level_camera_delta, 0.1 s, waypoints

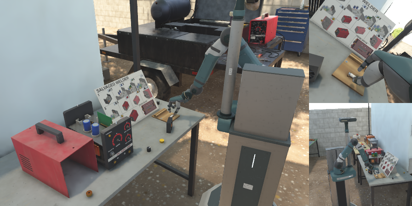R 102 765 1359, -19 98 -2, -77 -14 62, 11, tips 15 28 125, 15 65 125, 6 44 74. Base. Camera 816, -1 46 89, 100 2 0

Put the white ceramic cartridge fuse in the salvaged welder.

R496516500502498500499t500500500i500500500m500500500 B500500500
